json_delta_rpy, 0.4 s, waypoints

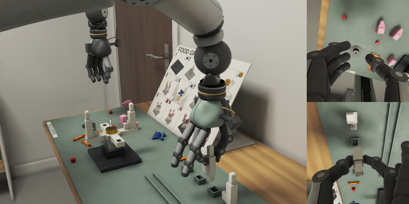R 574 -286 108, 0 0 -100, -100 -3 0, 11, tips 0 -15 144, 23 83 143, 0 14 146, -23 81 144. L 500 294 179, 0 1 -100, 27 -96 -1, 28, tips 0 24 145, 23 -22 146, 0 -22 146, -23 -21 146. Base. Camera 172 -856 479, 40 86 -32, 90 -43 -4

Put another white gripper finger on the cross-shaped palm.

{"right": {"position": {"x": -48.0, "y": 75.2, "z": 26.8}, "rotation": {"roll": 0.0, "pitch": 0.1, "yaw": 0.0}, "grip": 0.00, "thumb": {"thumb_x": 0.0, "thumb_y": 23.0, "thumb_z": -12.0}, "index": {"index_x": 0.0, "index_y": 3.9, "index_z": -2.2}, "middle": {"middle_x": 0.0, "middle_y": -36.0, "middle_z": -21.0}, "ring": {"ring_x": 0.0, "ring_y": -3.4, "ring_z": 1.6}}, "left": {"position": {"x": 0.2, "y": 0.3, "z": -0.1}, "rotation": {"roll": -0.1, "pitch": 0.0, "yaw": 0.0}, "thumb": {"thumb_x": 0.0, "thumb_y": -0.1, "thumb_z": 0.1}, "index": {"index_x": 0.0, "index_y": 0.4, "index_z": 0.1}, "middle": {"middle_x": 0.0, "middle_y": 0.1, "middle_z": 0.0}, "ring": {"ring_x": 0.0, "ring_y": -0.2, "ring_z": 0.0}}, "base": {"forward": 0.0, "left": 0.1, "turn_left": 0.0}}
